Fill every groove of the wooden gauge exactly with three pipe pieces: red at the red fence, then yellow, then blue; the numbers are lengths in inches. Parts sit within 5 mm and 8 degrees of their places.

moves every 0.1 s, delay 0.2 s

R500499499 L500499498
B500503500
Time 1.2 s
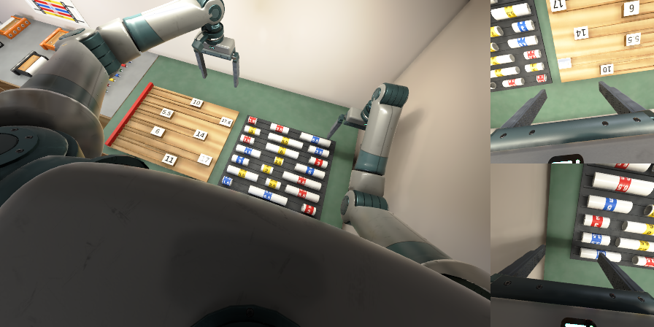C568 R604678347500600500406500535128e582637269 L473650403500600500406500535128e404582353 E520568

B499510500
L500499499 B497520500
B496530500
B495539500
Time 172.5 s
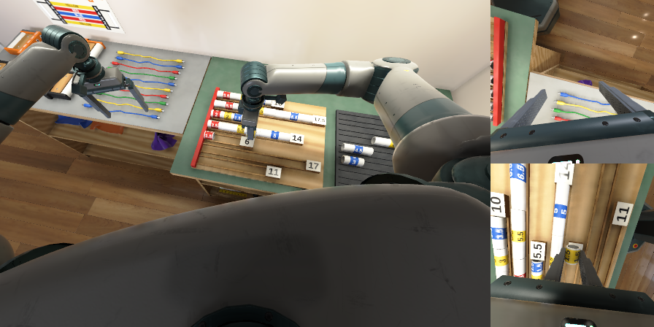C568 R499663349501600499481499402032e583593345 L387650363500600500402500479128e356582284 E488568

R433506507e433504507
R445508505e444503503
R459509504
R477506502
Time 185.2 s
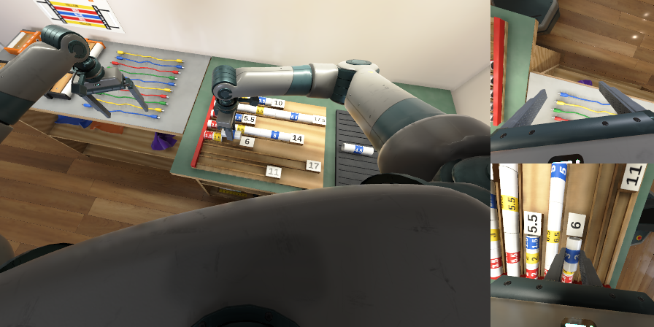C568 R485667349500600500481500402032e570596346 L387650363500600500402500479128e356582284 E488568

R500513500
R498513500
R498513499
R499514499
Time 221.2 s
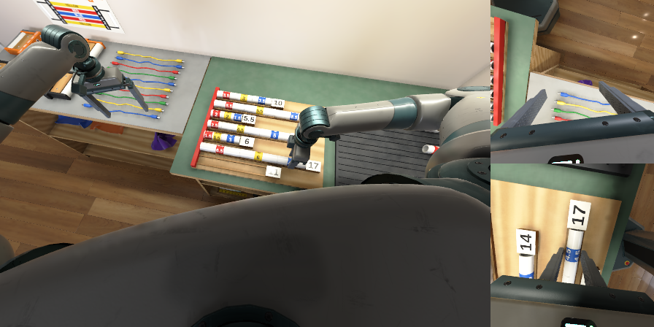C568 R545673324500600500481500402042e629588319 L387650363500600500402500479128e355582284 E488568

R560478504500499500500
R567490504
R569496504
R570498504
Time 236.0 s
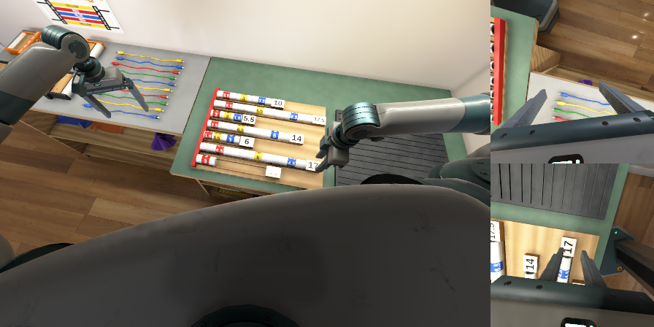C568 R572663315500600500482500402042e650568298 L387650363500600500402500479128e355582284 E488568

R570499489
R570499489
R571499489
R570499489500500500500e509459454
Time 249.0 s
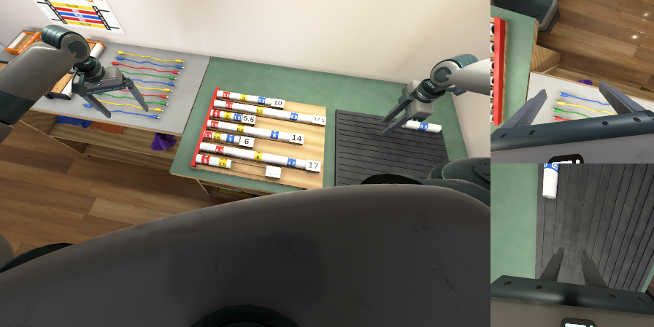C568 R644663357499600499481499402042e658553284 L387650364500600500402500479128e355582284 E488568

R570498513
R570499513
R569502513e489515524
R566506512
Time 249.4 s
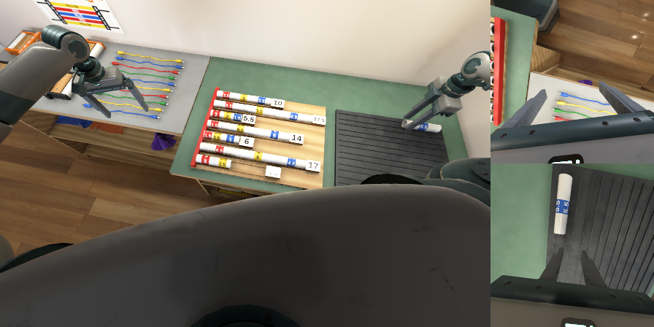C568 R668663362499600500481499402042e657555287 L387650364500600500402500479128e355582284 E488568

R555508511
R541509508
R523507504
hold
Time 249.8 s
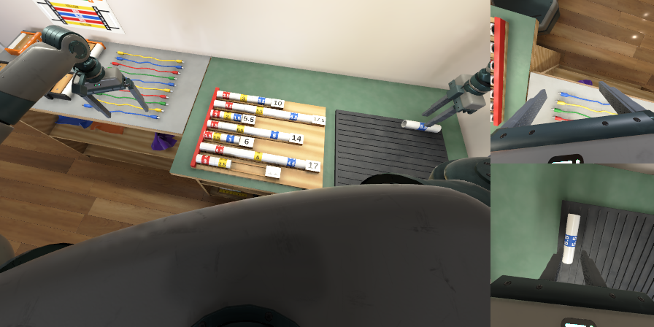C568 R687665366499600500481500402042e652563297 L386650363500600500402500479128e355582284 E488568

hold
R500499499
hold
hold
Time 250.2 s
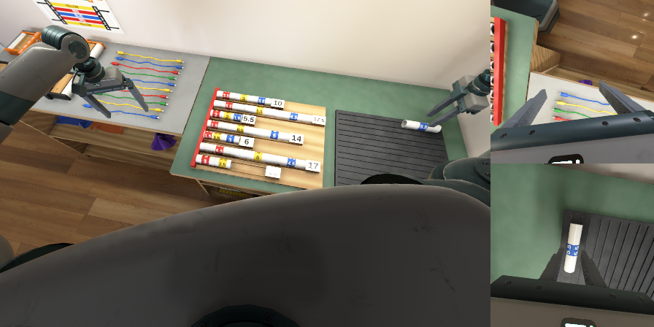C568 R690667366500600500481500402042e650565299 L386650363500600500402500479128e355582284 E488568

hold
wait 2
R497497498
hold
hold
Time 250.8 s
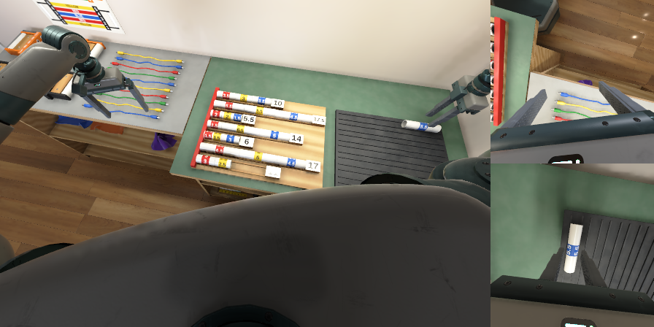C568 R690667366500600500481500402042e650565299 L387650363500600500402500479128e355582284 E488568

hold
hold
R499509498
R499519498500501500500
R499526498
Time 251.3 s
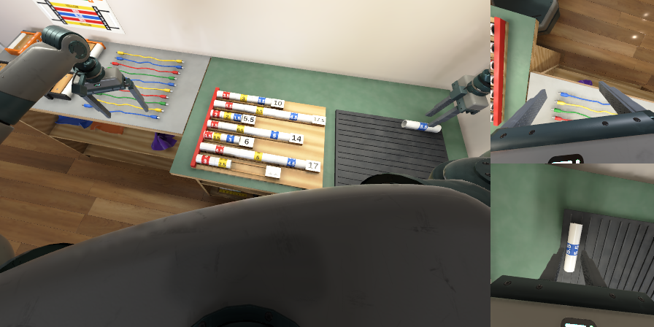C568 R690667366500600500481500402042e651564299 L387650363500600500402500479128e355582284 E488568

R499526498
R499520499
R499514498
R499507499
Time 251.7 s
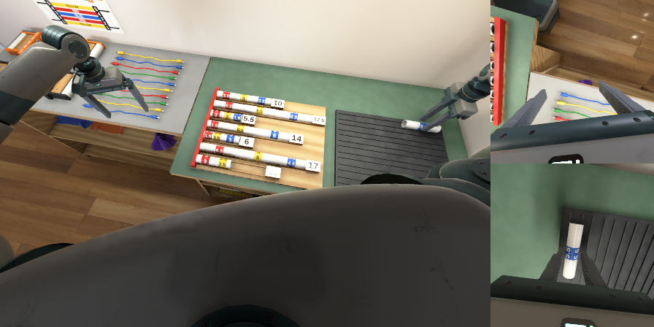C568 R689676366500600500481500402042e647571302 L387650363500600500402500479128e355582284 E488568

hold
hold
R499499499500500499480
hold
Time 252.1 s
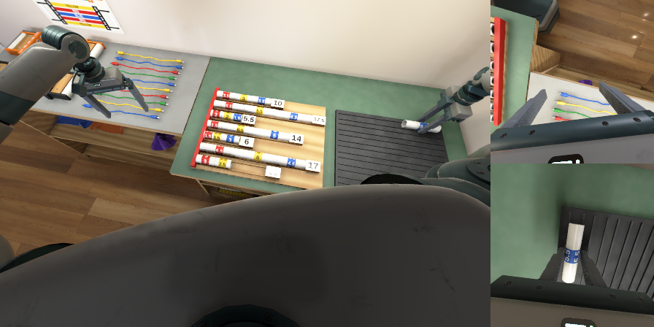C568 R689678366500600500481500402042e647572303 L387650363500600500402500479128e355582284 E488568

hold
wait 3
R499486499
R497473498
R487462495
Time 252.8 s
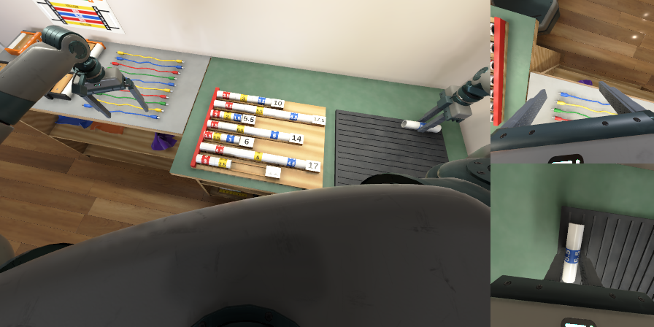C568 R689678366500600500480500402032e647572302 L387650363500600500402500479128e355582284 E488568

R472458491
R455465487
R442476484
R433488482
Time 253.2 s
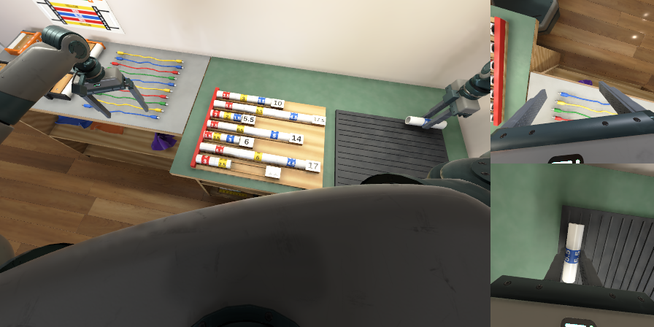C568 R684667365502600500481500402032e654560292 L386650363500600500402500479128e355582284 E488568

R429495481
R428498480500500502500
R428499480
R428499480
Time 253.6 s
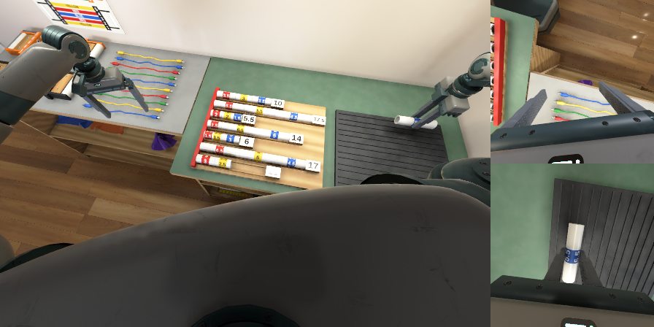C568 R663663359502600500481500402032e658553284 L387650363500600500402500479128e355582284 E488568

R427499480
R428499480
R428499480
R428499480
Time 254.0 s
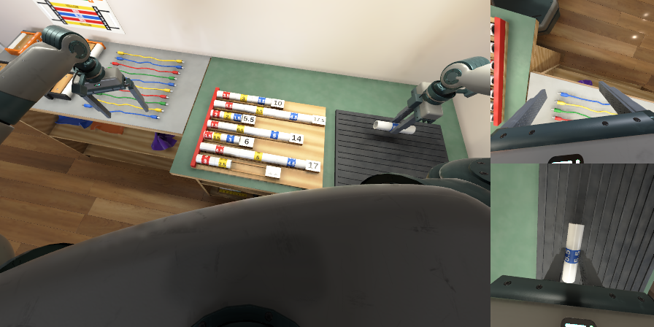C568 R640663353501600500481501402032e658552282 L387650364500600500402500479128e355582284 E488568

R428499480
R428499480
R429499481e490516525
R429499481
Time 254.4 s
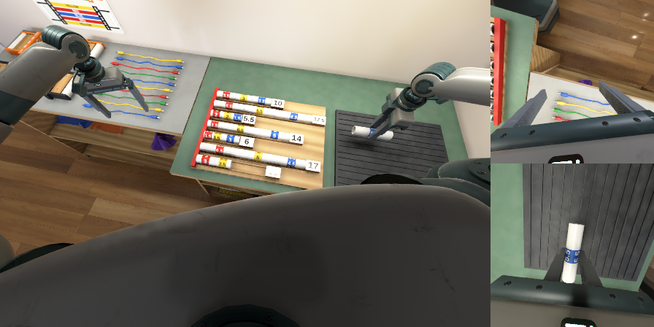C568 R616663347501600500480500402032e657555286 L387650364500600500402500479128e355582284 E488568

R428498481
R427498480
R429499480
R429499480
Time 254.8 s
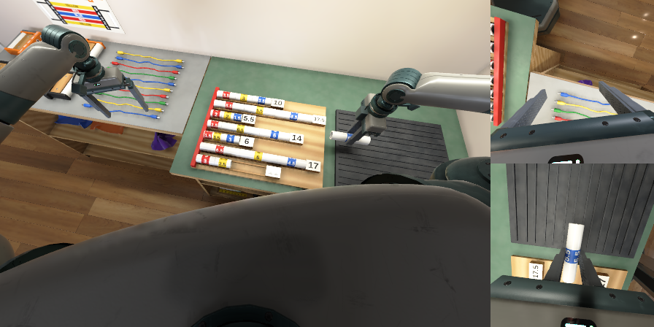C568 R593663341500600500480500402032e653561295 L387650364500600500402500479128e355582284 E488568

R429499480
R429499480
R429499480
R429499480e451536547
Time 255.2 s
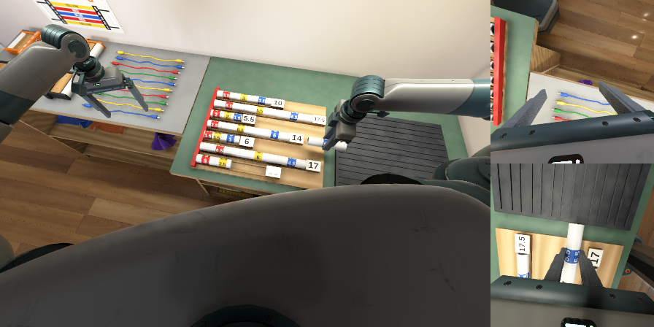C568 R570663335500600500481500402032e644571308 L387649363500600500402500479128e355582284 E488568

R429499480
R429499481
R429499481
R429499480
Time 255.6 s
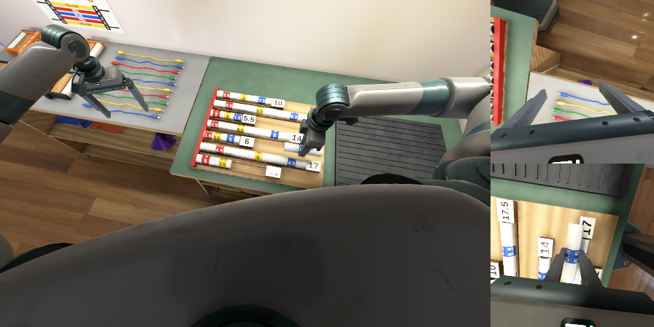C568 R546663329500600500480500402032e627584323 L387650363500600500402500479128e355582284 E488568

R430500480
R431502481
R432505481e425528524
R441508484
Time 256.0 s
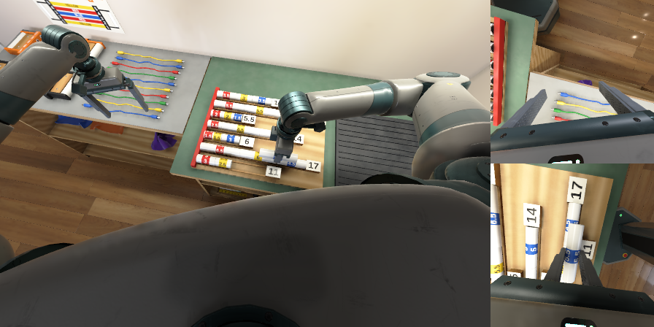C568 R523663322500600500481500402032e604596334 L387650363500600500402500479128e356582284 E488568

R454509487
R472508491
hold
hold
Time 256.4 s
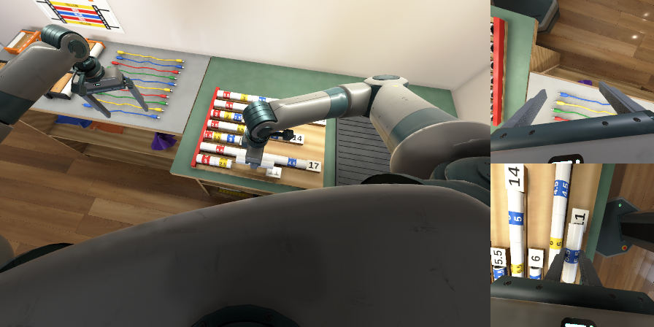C568 R505666318501600500481500402032e585603339 L387650363500600500402500479128e356582284 E488568

hold
hold
hold
hold
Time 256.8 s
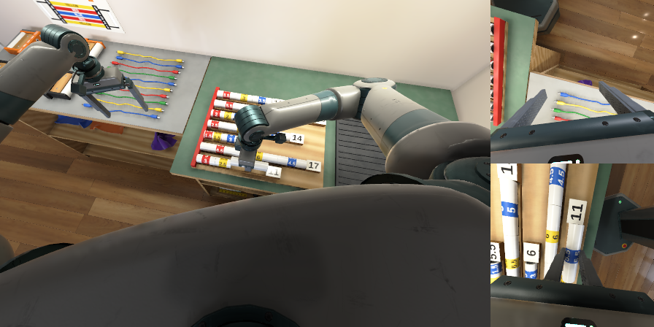C568 R502667317500600500481500402032e584603339 L387649363500600500402500479128e356582284 E488568

hold
R502500500
hold
R502500500
hold
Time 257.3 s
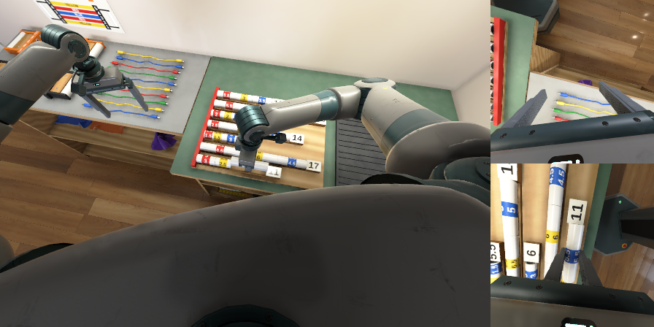C568 R503667317500600500481500402032e584603339 L387650363500600500402500479128e356582284 E488568

hold
R501505500
R500510501
R499513501
R497512501
